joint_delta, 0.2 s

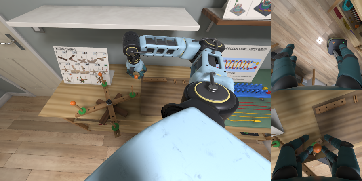R joints 76 74 -71 129 -105 104 24, 402 -320 248, 13 -26 -96, -88 -47 1, 36, tips 19 -26 131, 19 26 131, -19 19 133, -19 -17 133. L joints 111 80 -92 83 -89 109 -87, 430 516 344, 0 0 -100, 0 -100 0, 112, tips 19 66 131, 19 -66 131, -19 -66 131, -19 66 131. Torso joints 752. Base. Head -42 55. Camera 107 -48 641, 43 -39 -82, -67 -75 0

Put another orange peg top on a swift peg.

R480511488498475474491499t500500500i500500500m500491497r500510497 B500500500 E500500
